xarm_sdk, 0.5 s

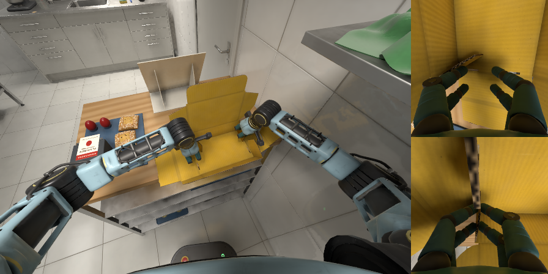R 572 -225 954, 41 10 -91, -26 97 -2, 0, tips 18 -7 131, 19 6 131, -19 2 129, -19 -11 126. L 496 9 950, 32 -11 -94, -93 -22 -29, 40, tips 18 28 131, 19 -28 131, -19 -28 131, -19 28 131. Base. Head -6 52. Camera 127 -7 1512, 61 -7 -79, -11 -99 0
right.set_servo_cartesian([571.8, -225.2, 953.6, -179.0, 25.0, -164.5])
right.set_gripper_position(0)
right.move_thumb(18.1, -6.6, 130.7)
right.move_index(18.6, 5.8, 130.5)
right.move_middle(-18.6, 2.0, 129.3)
right.move_ring(-18.6, -11.2, 125.5)
left.set_servo_cartesian([496.0, 9.4, 950.0, -162.8, -9.9, -79.9])
left.set_gripper_position(301)
left.move_thumb(18.5, 28.0, 130.9)
left.move_index(18.6, -27.8, 130.7)
left.move_middle(-18.6, -28.1, 130.8)
left.move_ring(-18.6, 28.0, 131.0)
base.move(0.0, 0.0, 0.0)
head.move(-6.1, 52.0)

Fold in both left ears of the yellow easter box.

right.set_servo_cartesian([571.3, -225.6, 947.8, -179.1, 25.0, -164.6])
right.set_gripper_position(1)
right.move_thumb(17.8, 14.9, 118.8)
right.move_index(19.6, -30.1, 102.6)
right.move_middle(-17.6, -16.1, 118.3)
right.move_ring(-18.6, 8.7, 112.5)
left.set_servo_cartesian([532.1, -25.4, 949.8, -154.1, -2.1, -78.1])
left.set_gripper_position(295)
left.move_thumb(18.5, 27.5, 130.6)
left.move_index(18.6, -26.9, 131.3)
left.move_middle(-18.6, -28.4, 130.8)
left.move_ring(-18.6, 28.3, 131.1)
base.move(0.0, -0.1, 0.0)
